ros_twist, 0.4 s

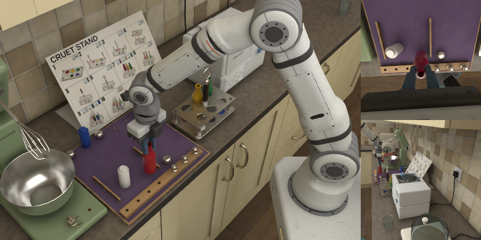R 542 -114 140, 0 0 -100, -64 -77 0, 20. Base. Camera 449 650 1011, 0 -71 -70, -100 -1 1

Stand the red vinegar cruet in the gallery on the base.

twist: {linear: {x: -0.102, y: -0.224, z: 0.065}, angular: {x: -0.01, y: 0.01, z: 0.31}}
gripper: {position: 0.014}
cmd_vel: {linear: {x: 0.000, y: 0.000}, angular: {z: 0.000}}
